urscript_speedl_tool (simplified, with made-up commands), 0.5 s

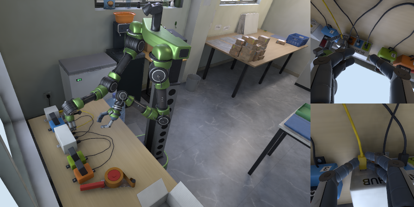R -466 1054 1001, 6 100 -5, 64 -8 -76, 10, tips 0 -13 144, 12 14 146, -12 14 146. L -248 955 974, -71 67 -22, 55 33 -77, 30, tips 0 24 145, 12 -23 146, -12 -23 146. Base. Camera 1906, 8 60 79, 99 -13 0

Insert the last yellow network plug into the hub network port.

right: speedl(in_tool([-0.016, 0.000, -0.002, 0.00, 0.00, 0.00]), a=5)
right: rq_move(255)
right: set_thumb([0.000, 0.000, 0.000])
right: set_index([0.000, 0.000, 0.000])
right: set_middle([0.000, 0.000, 0.000])
left: speedl(in_tool([0.000, 0.000, -0.001, 0.00, 0.00, 0.00]), a=5)
left: rq_move(193)
left: set_thumb([0.000, 0.000, 0.000])
left: set_index([0.000, 0.000, 0.000])
left: set_middle([0.000, 0.000, 0.000])
set_base([0.000, 0.000, 0.000])
